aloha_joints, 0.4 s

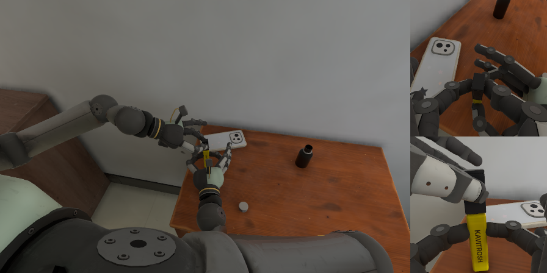R joints 39 55 -112 116 71 -19 129, 510 -187 795, 95 28 -12, 28 -96 1, 14, tips 0 -18 128, 23 78 145, 0 14 130, -23 78 145. L joints 44 17 -59 102 -48 -29 157, 508 -180 846, 27 -77 -58, -91 -40 10, 6, tips 0 12 144, 23 -77 145, 0 -12 146, -23 -77 145. Torso joints 656. Camera 77 -314 1408, 62 18 -76, 22 -97 -5
[0.759, 0.296, -1.022, 1.785, -0.838, -0.515, 2.738, 0.05, 0.000, 0.012, 0.144, 0.023, -0.077, 0.145, 0.000, -0.012, 0.146, -0.023, -0.077, 0.145, 0.684, 0.962, -1.961, 2.016, 1.244, -0.340, 2.256, 0.11, 0.000, -0.018, 0.128, 0.023, 0.078, 0.145, 0.000, 0.014, 0.130, -0.023, 0.078, 0.145, 0.656]

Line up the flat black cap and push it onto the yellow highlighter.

[0.759, 0.295, -1.022, 1.784, -0.837, -0.514, 2.738, 0.07, 0.000, 0.014, 0.144, 0.023, -0.077, 0.146, 0.000, -0.013, 0.146, -0.023, -0.077, 0.146, 0.684, 0.961, -1.961, 2.015, 1.244, -0.339, 2.256, 0.00, 0.000, -0.004, 0.120, 0.023, 0.078, 0.145, 0.000, -0.007, 0.116, -0.023, 0.078, 0.145, 0.656]
